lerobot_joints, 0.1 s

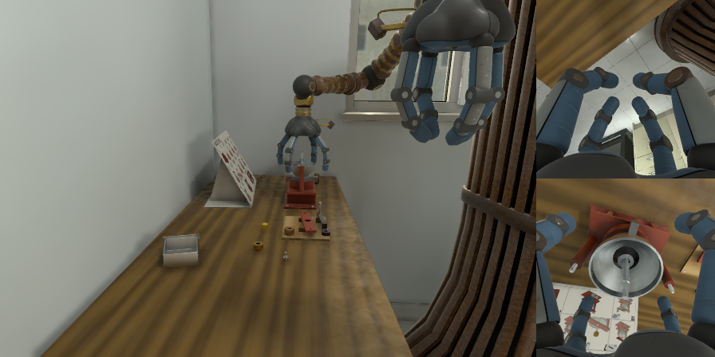R joints 91 64 -112 124 56 -88 -11, 458 -405 153, 0 0 -100, 64 77 0, 172, tips 0 -96 179, 95 0 179, 0 96 179, -96 0 179. L joints -88 -62 97 140 76 -115 132, 413 416 367, 0 0 -100, 0 -100 0, 36, tips 0 28 179, 27 0 179, 0 -27 179, -27 0 179. Torso joints 524. Base. Camera 703 892 420, -9 -97 -24, -100 9 0
{"right_j1.pos": 90.7, "right_j2.pos": 64.2, "right_j3.pos": -112.3, "right_j4.pos": 123.8, "right_j5.pos": 56.3, "right_j6.pos": -87.6, "right_j7.pos": -11.0, "right_grip.pos": 88, "right_thumb_x.pos": 0.0, "right_thumb_y.pos": -95.8, "right_thumb_z.pos": 178.7, "right_index_x.pos": 95.2, "right_index_y.pos": -0.4, "right_index_z.pos": 178.8, "right_middle_x.pos": 0.3, "right_middle_y.pos": 95.6, "right_middle_z.pos": 179.1, "right_ring_x.pos": -95.6, "right_ring_y.pos": -0.3, "right_ring_z.pos": 178.9, "left_j1.pos": -87.6, "left_j2.pos": -62.5, "left_j3.pos": 97.4, "left_j4.pos": 139.6, "left_j5.pos": 76.5, "left_j6.pos": -115.2, "left_j7.pos": 132.4, "left_grip.pos": 18, "left_thumb_x.pos": 0.0, "left_thumb_y.pos": 27.9, "left_thumb_z.pos": 178.9, "left_index_x.pos": 27.3, "left_index_y.pos": 0.0, "left_index_z.pos": 178.7, "left_middle_x.pos": 0.0, "left_middle_y.pos": -27.3, "left_middle_z.pos": 178.7, "left_ring_x.pos": -27.3, "left_ring_y.pos": 0.0, "left_ring_z.pos": 178.7, "t1.pos": 524.2, "forward.pos": 0.0, "left.pos": 0.0, "turn_left.pos": 0.0}

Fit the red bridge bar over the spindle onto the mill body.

{"right_j1.pos": 90.6, "right_j2.pos": 64.4, "right_j3.pos": -112.0, "right_j4.pos": 124.1, "right_j5.pos": 56.7, "right_j6.pos": -87.8, "right_j7.pos": -11.1, "right_grip.pos": 88, "right_thumb_x.pos": 0.0, "right_thumb_y.pos": -95.7, "right_thumb_z.pos": 178.6, "right_index_x.pos": 95.6, "right_index_y.pos": -0.4, "right_index_z.pos": 178.7, "right_middle_x.pos": 0.3, "right_middle_y.pos": 95.8, "right_middle_z.pos": 178.9, "right_ring_x.pos": -95.7, "right_ring_y.pos": -0.3, "right_ring_z.pos": 178.7, "left_j1.pos": -87.6, "left_j2.pos": -62.5, "left_j3.pos": 97.4, "left_j4.pos": 139.6, "left_j5.pos": 76.5, "left_j6.pos": -115.2, "left_j7.pos": 132.4, "left_grip.pos": 18, "left_thumb_x.pos": 0.0, "left_thumb_y.pos": 27.3, "left_thumb_z.pos": 179.3, "left_index_x.pos": 27.3, "left_index_y.pos": 0.0, "left_index_z.pos": 179.3, "left_middle_x.pos": 0.0, "left_middle_y.pos": -27.3, "left_middle_z.pos": 179.3, "left_ring_x.pos": -27.3, "left_ring_y.pos": 0.0, "left_ring_z.pos": 179.3, "t1.pos": 524.3, "forward.pos": 0.1, "left.pos": 0.0, "turn_left.pos": 0.0}
